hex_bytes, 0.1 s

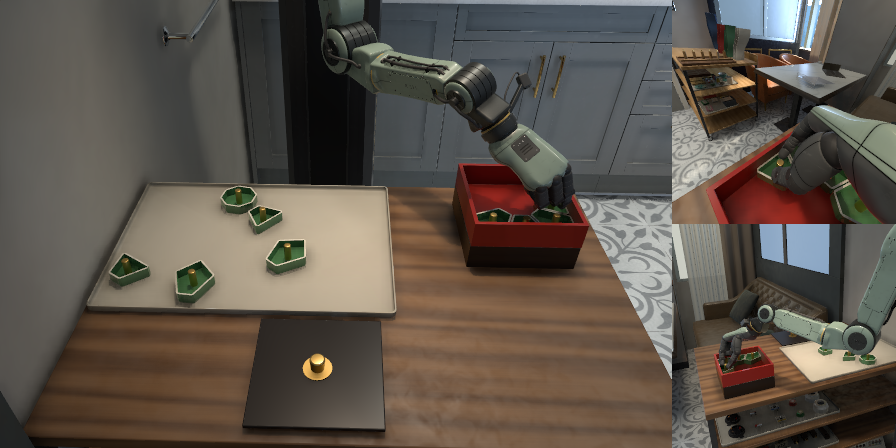R 405 612 859, 44 88 18, 45 -4 -89, 7, tips 19 38 149, 21 75 150, 8 54 78, -13 50 70. Camera 707, 0 62 79, 100 0 0

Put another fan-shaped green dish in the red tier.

8267FD7A1800800800EF680080080080080080080080081E8007F4824
